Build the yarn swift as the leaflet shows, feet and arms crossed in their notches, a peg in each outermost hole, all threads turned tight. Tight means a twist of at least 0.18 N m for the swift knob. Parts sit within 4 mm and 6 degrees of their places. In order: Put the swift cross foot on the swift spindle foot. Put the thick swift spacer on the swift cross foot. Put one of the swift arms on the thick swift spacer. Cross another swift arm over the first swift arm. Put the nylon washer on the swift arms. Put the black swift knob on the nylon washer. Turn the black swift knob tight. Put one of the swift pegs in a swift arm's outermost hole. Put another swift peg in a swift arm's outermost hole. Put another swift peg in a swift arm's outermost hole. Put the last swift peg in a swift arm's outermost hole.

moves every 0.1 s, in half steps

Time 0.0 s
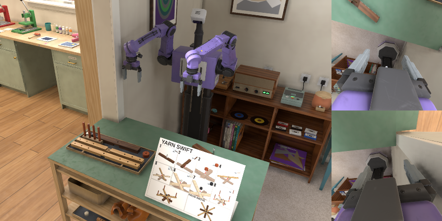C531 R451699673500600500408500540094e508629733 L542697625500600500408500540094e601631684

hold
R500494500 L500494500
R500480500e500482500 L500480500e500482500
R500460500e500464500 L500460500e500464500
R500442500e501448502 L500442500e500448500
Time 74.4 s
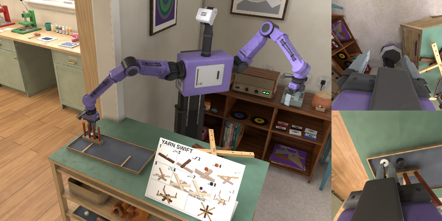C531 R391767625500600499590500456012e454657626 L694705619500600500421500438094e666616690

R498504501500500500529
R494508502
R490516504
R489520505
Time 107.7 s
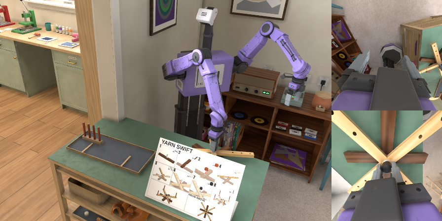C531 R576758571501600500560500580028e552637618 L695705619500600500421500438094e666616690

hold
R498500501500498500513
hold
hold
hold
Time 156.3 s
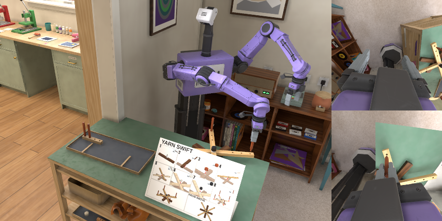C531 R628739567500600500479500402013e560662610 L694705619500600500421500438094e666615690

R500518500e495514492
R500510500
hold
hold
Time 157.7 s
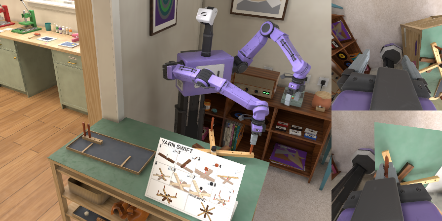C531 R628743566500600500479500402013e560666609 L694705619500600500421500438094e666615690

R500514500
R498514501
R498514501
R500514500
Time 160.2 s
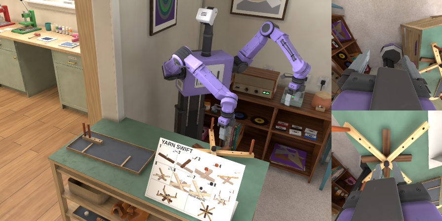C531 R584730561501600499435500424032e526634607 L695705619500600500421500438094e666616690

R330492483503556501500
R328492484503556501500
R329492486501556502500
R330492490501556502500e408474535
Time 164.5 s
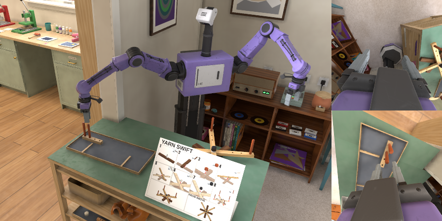C531 R389739612500600500493500600032e461643627 L694705619500600500421500438094e666616690

R501540502
R501560502
R500568500
R500564500
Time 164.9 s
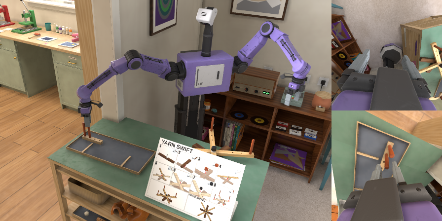C531 R389749612500600500493500600032e458647626 L694705619500600500421500438094e666616690

R502554499
R500538500
R501528502
hold
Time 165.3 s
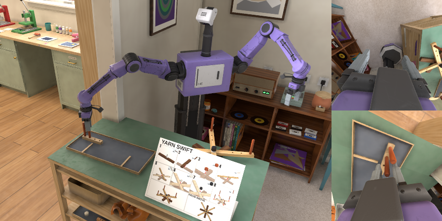C531 R389755612500600500493500600032e456652626 L694705619500600500421500438094e666616690

hold
R502502499
hold
hold
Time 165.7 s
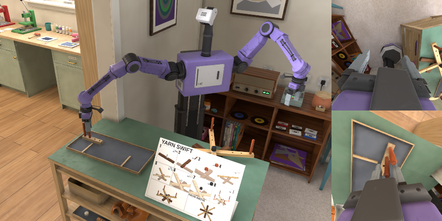C531 R389756612500600500493500600032e456652626 L694705619500600500421500438094e666616690

R500500500
R500500500500500500468
hold
hold
hold
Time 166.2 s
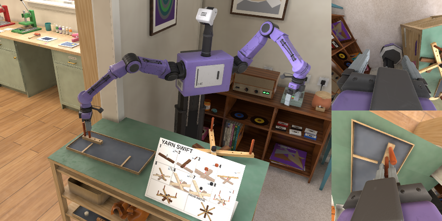C531 R389756612500600500493500600013e456652626 L694705619500600500421500438094e666616690

R500486500
R499462498
R513432491
R541406483500502500500
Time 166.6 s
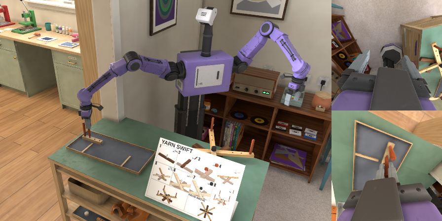C531 R390750611500600500493500600013e457649626 L694705619500600500421500438094e666616690

R580406470500504500500
R618426458500508500500
R642454447501510497500
R653470442501510497500
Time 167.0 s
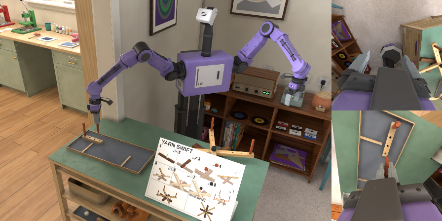C531 R405738606499600500496500600013e471635623 L695705619500600500421500438094e666616690

R658478442501510497500
R659480444501510497500
R660480445502510499500
R662482449502510499500e623462485
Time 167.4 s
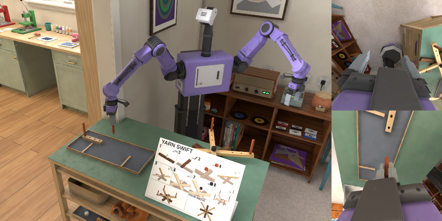C531 R433734595499600500502500600013e489625620 L694705619500600500421500438094e666616690

R665482449502510499500e626468493
R665486454501508497500e624474501
R664488457501510497500
R664490459501510497500
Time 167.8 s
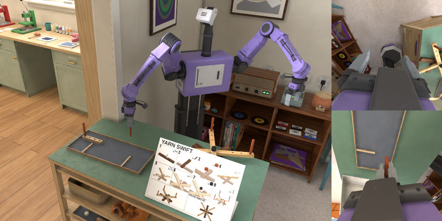C531 R456732589499600500507500600013e510620619 L694705619500600500421500438094e666616690

R666492463501510497500
R667494464499510498500
R669496468499510498500
R669496470499510498500
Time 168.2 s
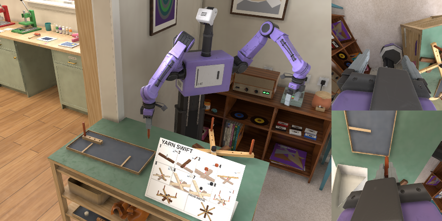C531 R485731582499600500513501599013e528619624 L694705619500600500421500438094e666616690

R668498473502510499500e580498546
R668498473501510497500e547488548
R659506477501508497500e515484538
R642516478501508497500e494486520
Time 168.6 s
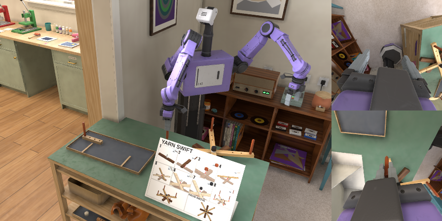C531 R511731578499600500518500598013e539618632 L695705619500600500421500438094e666615690

R610532482e486498497
R572548487499504498500e488510474
R538552492499502498500
R517546496
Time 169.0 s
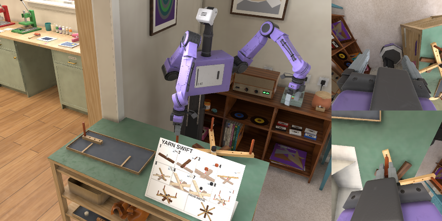C531 R523738576500600500521500598013e538619630 L695705619500600500421500438094e666616690

R504532500
R502520499
hold
R500504500
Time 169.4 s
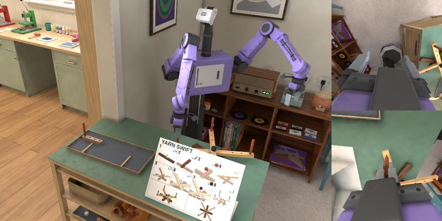C531 R524741576500600500521500598013e537620626 L694705619500600500421500438094e666615690

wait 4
R500500500
R500502500
R500506500
R500510500
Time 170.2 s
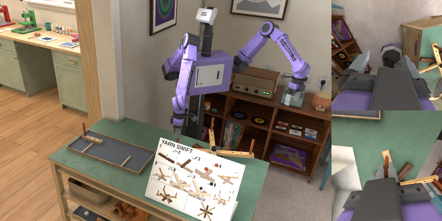C531 R524742576500600500521500598013e537621626 L694705619500600500421500438094e666615690

R500512500
R500512500
R500514500
R500514500
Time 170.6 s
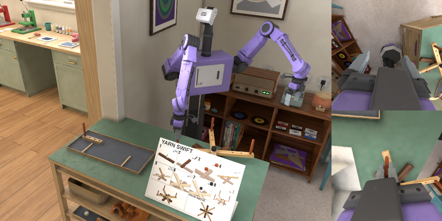C531 R524744576500600500521500598013e537621625 L694705619500600500421500438094e666615690

R500514500
R500512500
R500512500
R500514500
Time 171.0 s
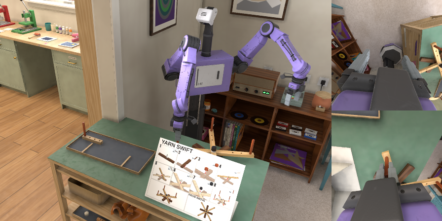C531 R524746576500600500521500598013e537622623 L694705619500600500421500438094e666615690

R500512500
hold
hold
hold
R500500500500500500519
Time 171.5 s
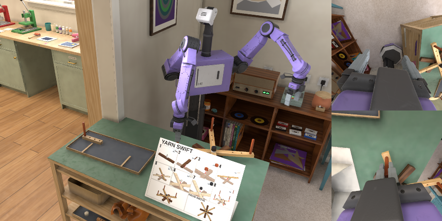C531 R524747576500600500521500598013e537623622 L694705619500600500421500438094e666615690

hold
hold
hold
R500496500
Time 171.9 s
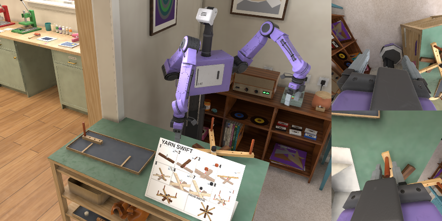C531 R524748576500600500521500598032e537623622 L694705619500600500421500438094e666615690

R497474502
R485450502
R446434508500502504500
R403434515503504508500
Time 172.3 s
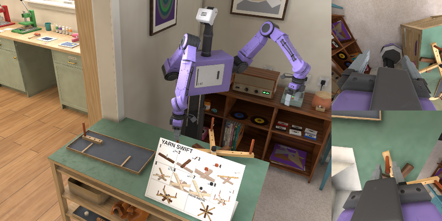C531 R521742576500600500521500598032e536620626 L695705619500600500421500438094e666615690

R362450522503506512500
R341466523504508514500
R331480525504508514500
R328484524504508514500
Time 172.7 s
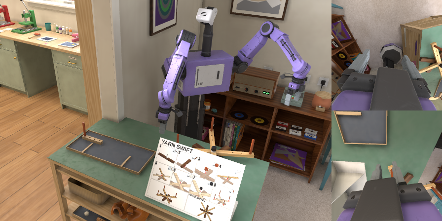C531 R502735579494600501524500597032e530617627 L694705619500600500421500438094e666616690

R327486527505508516500
R327486530505508516500
R327488534505508516500
R327488537504508517500
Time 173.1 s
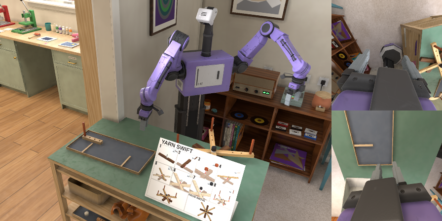C531 R471732584487599504529500596032e520618623 L694705619500600500421500438094e666616690

R327492542505508518500
R330492547506508517500
R333494550506508517500
R333496555505508516500
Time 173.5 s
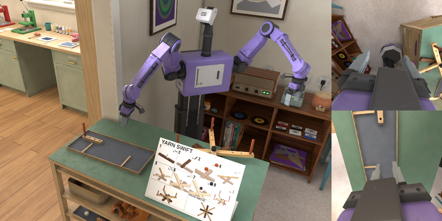C531 R444731591479597508533499594032e508621619 L694705619500600500421500438094e666616690

R332498557505508516500
R333500562505508516500
R335500565506508517500
R337502568506508517500
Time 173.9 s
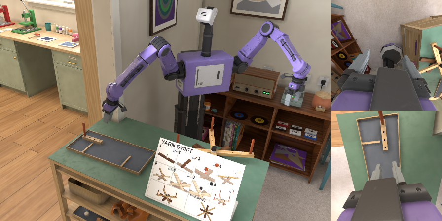C531 R421731598473596511537499593032e494626617 L694705619500600500421500438094e666616690

R338502570506508517500
R341502571505508516500
R351504567505508516500
R368510561504506514500
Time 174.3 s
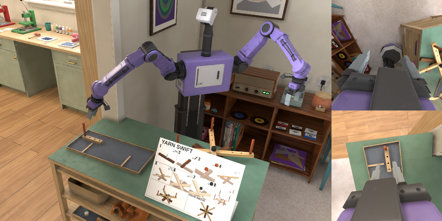C531 R392731611465592516542499591032e479633617 L694705619500600500421500438094e666616690

R399522546505504511500
R431534530
R462538515
R483534506
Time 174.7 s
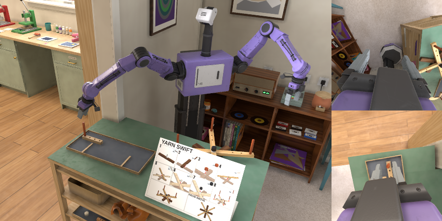C531 R379736617462591519543499590032e470641618 L694705619500600500421500438094e666616690

R494524502499500503500
R498514501
hold
hold
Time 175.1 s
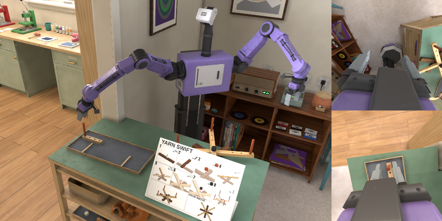C531 R378739617461590519543500590032e468643618 L694705619500600500421500438094e666615690

hold
R500518500
R500538500
R501560502
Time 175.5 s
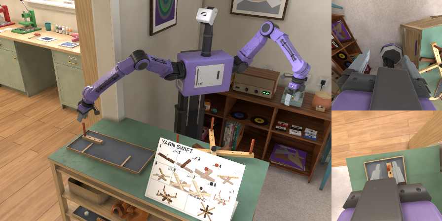C531 R378742617461590519543500590032e468644617 L694705619500600500421500438094e666615690

R501568502
R500564500
R500554500
R500540500
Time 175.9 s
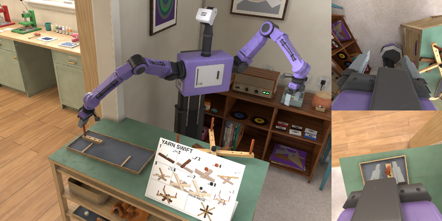C531 R378752617461590519543500590032e465650616 L694705619500600500421500438094e666615690

R500528500
hold
hold
R500502500
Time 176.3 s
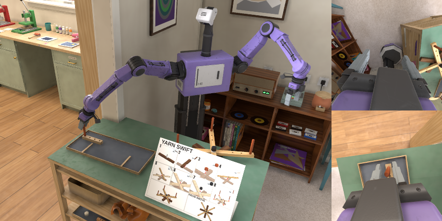C531 R378755617461590519543500590032e464653616 L694705619500600500421500438094e666615690

hold
hold
R500500500500500500468
hold
hold
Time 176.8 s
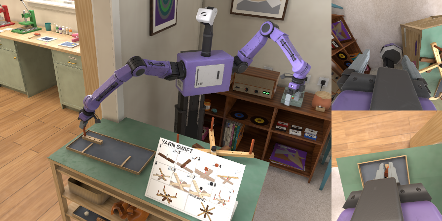C531 R378755617461590519543500590013e464653616 L694705619500600500421500438094e666615690

hold
R500486500
R499462498
R506426491500496500500
R520390483500492500500
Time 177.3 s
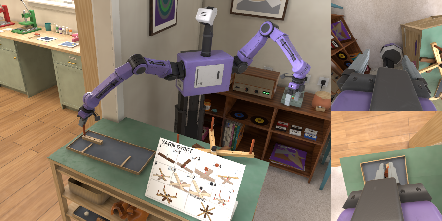C531 R378748616461590518543500591013e465650616 L694705619500600500421500438094e666615690

R550386463500482500500
R587408440500468500500
R616442418500456500500
R634466405502450499500
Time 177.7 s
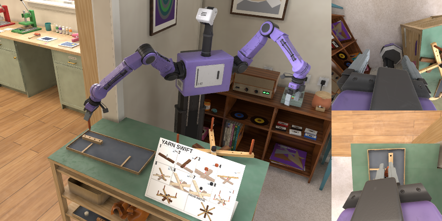C531 R389735609458590512530501596013e477635616 L694705619500600500421500438094e666615690

R638478400502448499500
R642480400502448499500
R642482400501446497500
R645480400499446498500
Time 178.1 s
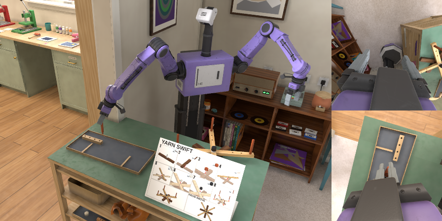C531 R414731591456590499497500600013e493626617 L694705619500600500421500438094e666615690

R643480401499446498500
R646480402500446500500
R647482403502446499500
R648484405502446499500
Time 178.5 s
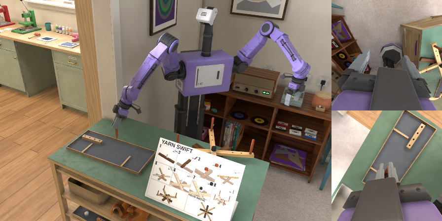C531 R437727575458590486469500595013e507620619 L694705619500600500421500438094e666615690

R651486406501446497500
R653488409499446498500e547482525
R654488411499444498500
R656488414499444498500
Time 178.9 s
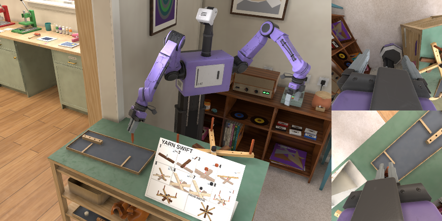C531 R461725561464590475442500581013e516618623 L694705619500600500421500438094e666615690

R658490416499444498500
R660492419501446497500
R662492420500446500500
R665492423500446500500
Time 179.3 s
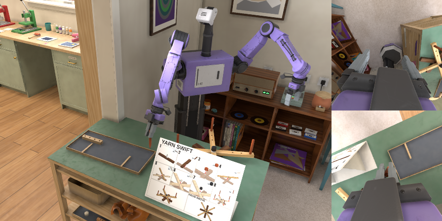C531 R486723548473590466421499561013e522617625 L694705619500600500421500438094e666615690

R664494426500444500500
R666496429501444497500
R666498432501444497500
R668500436501444497500
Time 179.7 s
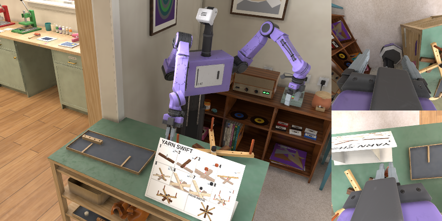C531 R509723539483590460408499538013e526618624 L694705619500600500421500438094e666615690

R668500436499446498500
R669500437499446498500
R672500438499446498500
R671500441499444498500
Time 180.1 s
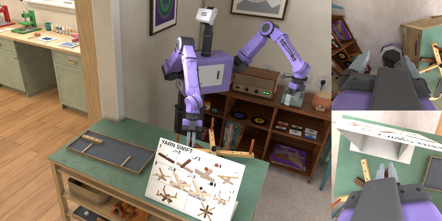C531 R539722528497590457400499506013e530623619 L694705619500600500421500438094e666615690

R671502441499446498500
R668506440499446498500
R649526447501452497500
R616556459500462496500
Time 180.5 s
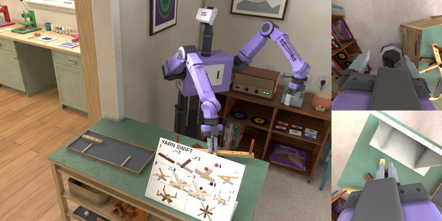C531 R562723520508590458402499480013e533632611 L694705619500600500421500438094e666615690

R576578475500474496500
R541584486
R517572494
R506554498
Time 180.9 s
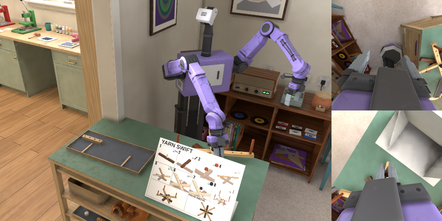C531 R572737516514590459405501469013e535642604 L694705619500600500421500438094e666615690

R501536502
R501520502
R500510500
hold
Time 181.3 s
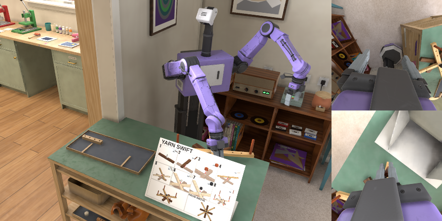C531 R572740516514590459405501469013e536645603 L694705619500600500421500438094e666615690

hold
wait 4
R498502501
R498506501
R498510501
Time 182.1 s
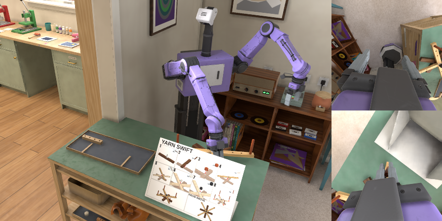C531 R572741516514590459405501469013e536645603 L694705619500600500421500438094e666615690

R500512500
R500514500
R500514500
R500514500
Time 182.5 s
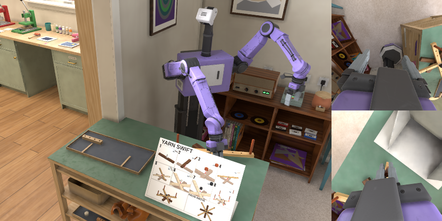C531 R572743516514590459405501469013e536646602 L694705619500600500421500438094e666615690

R500514500
R500514500
R500514500
R500514500
